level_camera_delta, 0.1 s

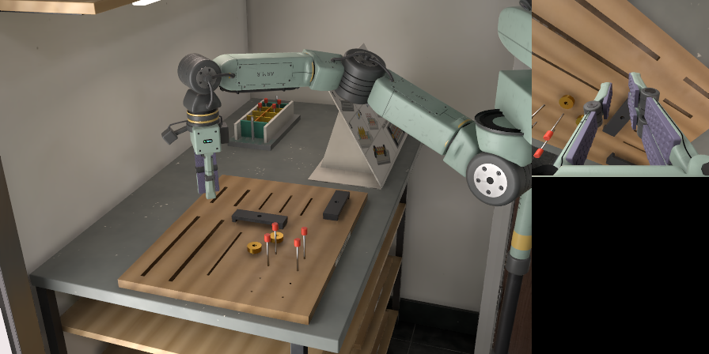R -137 568 1185, 1 100 1, -23 0 97, 20. Base. Camera 690, -1 42 91, 100 3 0

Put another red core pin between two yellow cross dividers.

R500500501499500500500 B491514526
